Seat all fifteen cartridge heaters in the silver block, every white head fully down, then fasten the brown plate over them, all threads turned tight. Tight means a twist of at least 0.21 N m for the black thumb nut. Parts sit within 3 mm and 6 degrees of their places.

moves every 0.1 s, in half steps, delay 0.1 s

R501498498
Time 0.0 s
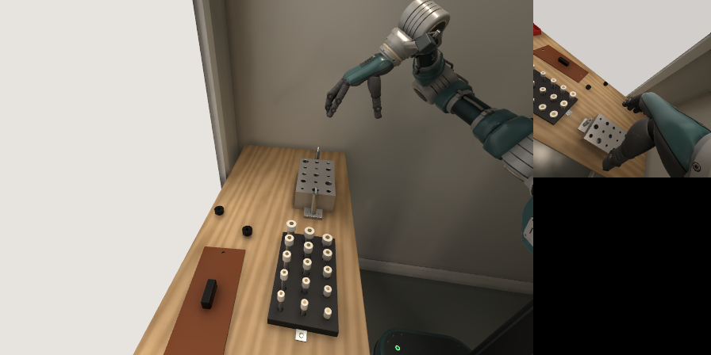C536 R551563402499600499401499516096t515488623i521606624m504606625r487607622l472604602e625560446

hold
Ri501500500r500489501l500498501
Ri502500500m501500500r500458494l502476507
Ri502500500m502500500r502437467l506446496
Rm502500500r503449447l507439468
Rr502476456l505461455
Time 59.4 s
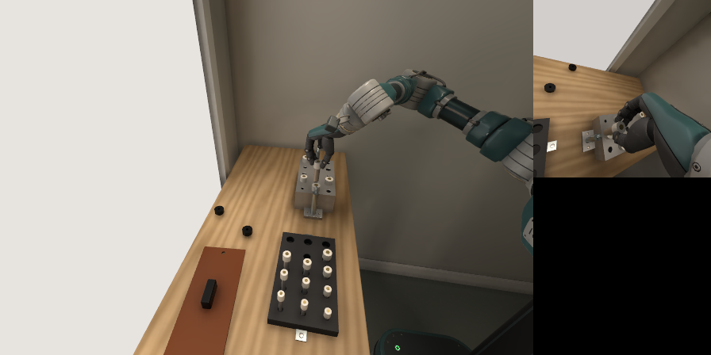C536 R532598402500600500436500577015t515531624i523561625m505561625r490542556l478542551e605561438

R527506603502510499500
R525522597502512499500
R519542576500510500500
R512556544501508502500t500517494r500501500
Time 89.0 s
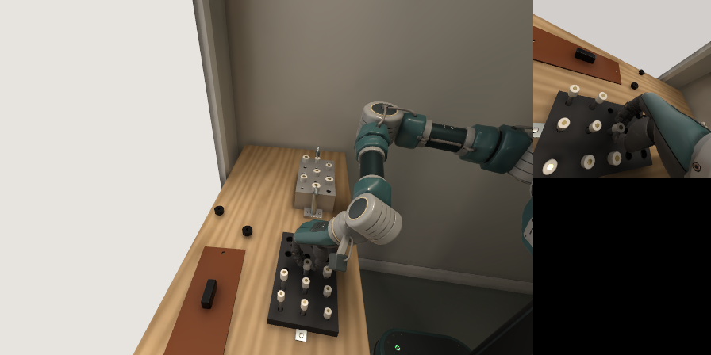C536 R518631341500600500419500559014t515530625i524559626m506560626r490540566l479539560e569573402

Rt501511497i499497498m500496498r500501498l500501498
Rt501514496i499497498m500494498r500500497l501500497
Rt501512497r500500497l501500497
Rt501511497i499494499m500493498r500500497l501500497
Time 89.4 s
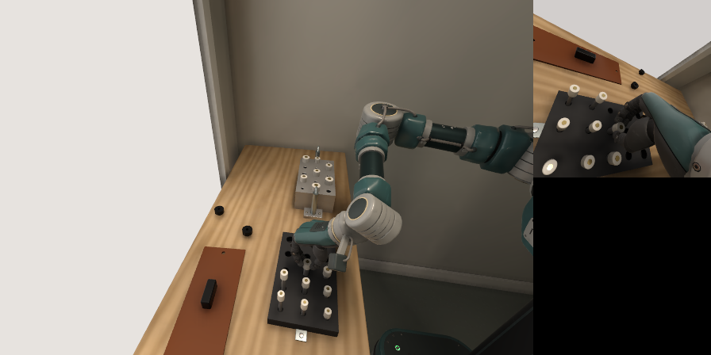C536 R518632341501600500419500559012t515532624i524559625m506560626r490540563l479539557e569573402

Rt501511497i499494498r500500497
R501496498m499493497r500500497l500500498
R501494498t501512497r500500497l500500498
R501484498t501513496l500500498
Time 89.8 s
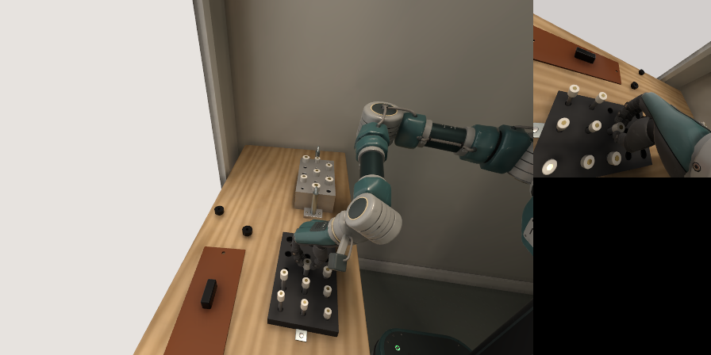C536 R518631341501600500419500559012t515532624i524558625m506560626r491540560l479539555e569573402

R504474499r500501497l500501498
R504466501501502502500i498494498m500493497l500501498
R505462509501504502500
R515462533500506500500t501514496r499501499l500501499
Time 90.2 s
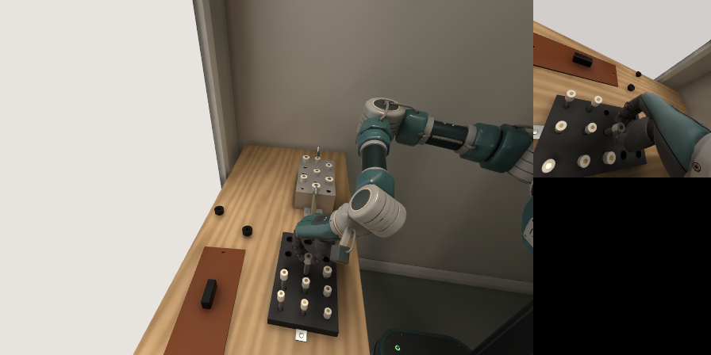C536 R518625342500600500420500560012t515532624i524559625m506560625r491541557l479540552e570569403

R525466559500510500500i499493498
R533470580500512500500r499501499l500501499
R537474587499512498500
R537474589500512500500t501515495m500492496r500502499
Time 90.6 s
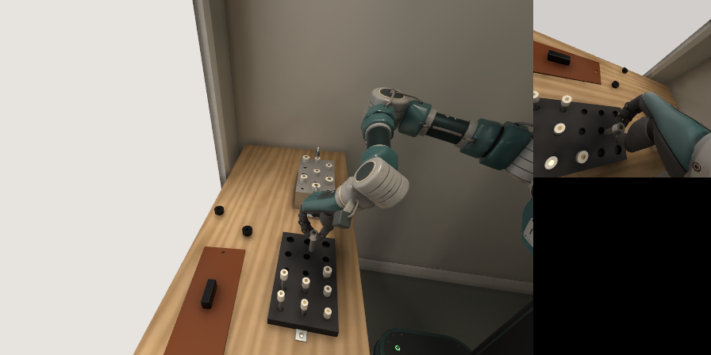C536 R525618358500600499425500566012t515532624i524558625m506560625r490541556l478541551e579566416

R538476591502514499500
R538474591502516499500
R537474589502518499500
R537476589500518500500
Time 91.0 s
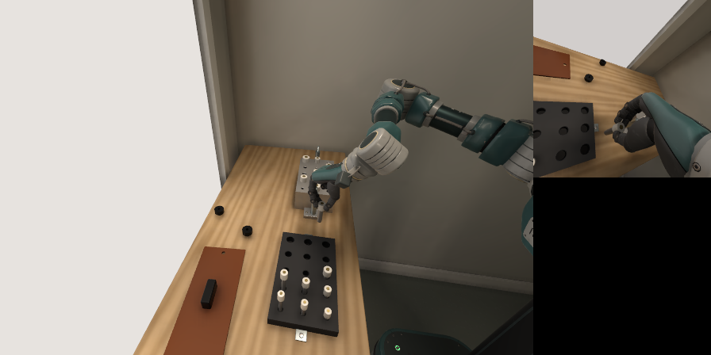C536 R533613378500600500433500575011t515533624i524558625m506560625r490543556l478542551e592565430

R537476589500516500500
R537476589501512498500
R536478583501510498500
R530484569500508500500
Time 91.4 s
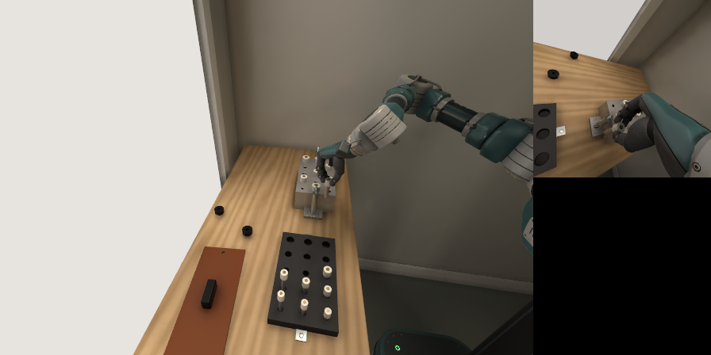C536 R540609396500600500440500580011t515533624i524558625m506560625r490543556l478542551e604565439

R523492552500508500500
R515506531502506499500
R508516514502504499500
R505522503
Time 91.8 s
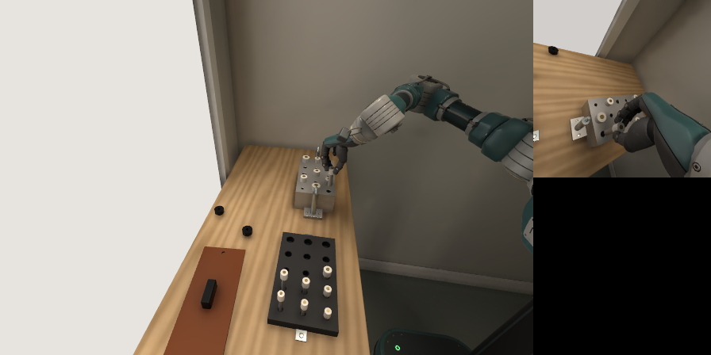C536 R544609406500600500445500583011t515533624i524558625m506560625r490543556l478542551e615567444

R502518499
R501510498
hold
hold
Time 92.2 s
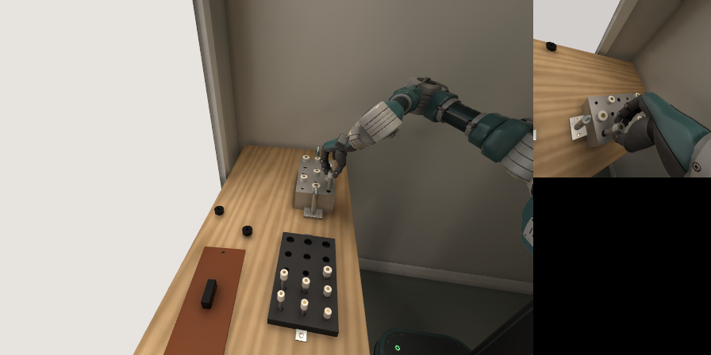C536 R544612406500600500445500583011t515533624i524558625m506560625r490543556l478542551e615568444

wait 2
R501500498
R501506496e502494499
R501510496e502500501
R501508498e502504501
R504510499
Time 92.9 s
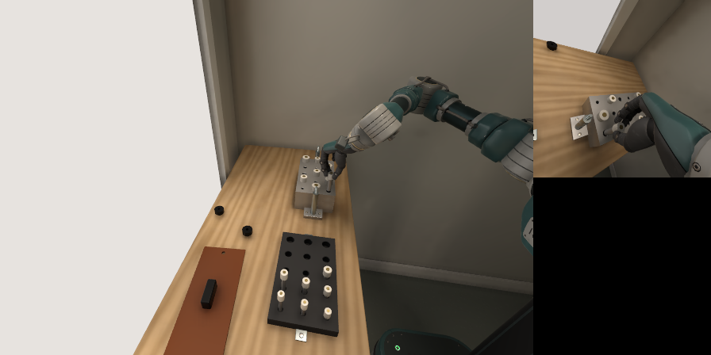C536 R544614406500600500445500583011t515533624i524558625m506560625r490543556l478542551e615568444

R503510497
R501510498
R501510498
R501510498
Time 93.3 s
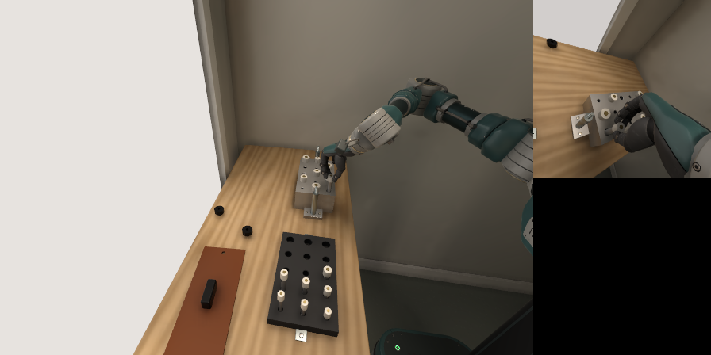C536 R544616406500600500445500583011t515533624i524558625m506560625r490543556l478542551e615569444

R503510497
R503510497
R501510498
R501508498
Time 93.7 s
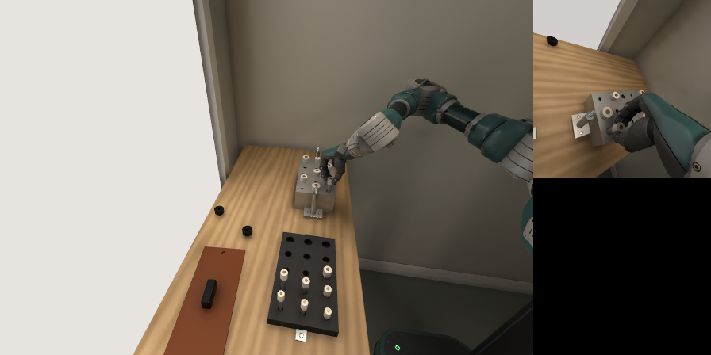C536 R544618406500600500445500583011t515533624i524558625m506560625r490543556l478542551e615570444

R501508498
R501510498
R501510498
R501510498
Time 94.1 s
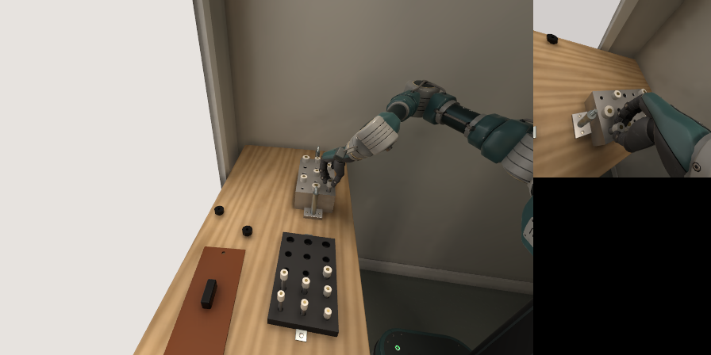C536 R544621406500600500445500583011t515533624i524558625m506560625r490543556l478542551e615571444

R501510498
R501510498
R501508498
R503510497
